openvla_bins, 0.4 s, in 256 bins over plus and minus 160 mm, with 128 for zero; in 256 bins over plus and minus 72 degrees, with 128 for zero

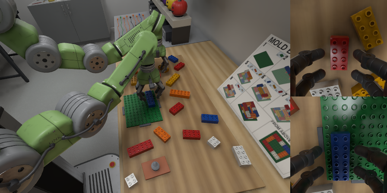R 25 -7 694, 10 69 71, -98 19 -5, 47, tips 19 -32 146, 18 32 146, -18 32 146, -18 -32 147. L 66 -151 832, 9 69 72, 99 -14 1, 41, tips 18 29 147, 18 -29 147, -18 -29 147, -18 29 147. Base. Camera 1356, -9 -69 -72

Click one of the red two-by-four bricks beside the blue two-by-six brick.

180 159 89 129 130 131 99 128 128 128 128 128 128 128 128 128 128 128 128 128 128 128 128 128 128 84 128 128 128 128 128 128 128 128 128 128 128 128 128 128 128
